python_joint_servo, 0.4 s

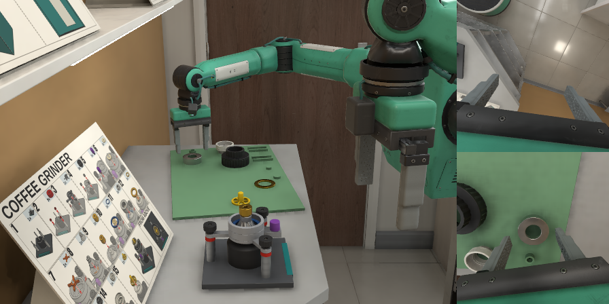R joints 90 63 -93 96 -91 87 -69, 593 -419 934, 0 -1 -100, 98 20 0, 73. L joints 166 79 -137 99 -74 116 -162, 430 558 1201, 0 0 -100, 0 100 0, 110. Torso joints 604. Camera 674 1087 1457, -12 -93 -34, -99 13 -3
right.servo_j([1.570, 1.108, -1.620, 1.674, -1.586, 1.523, -1.207])
right.gripper.move(0.073)
left.servo_j([2.896, 1.385, -2.393, 1.729, -1.295, 2.020, -2.830])
left.gripper.move(0.110)
torso.move(0.604)

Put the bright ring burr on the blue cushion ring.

right.servo_j([1.564, 1.105, -1.621, 1.671, -1.590, 1.517, -1.206])
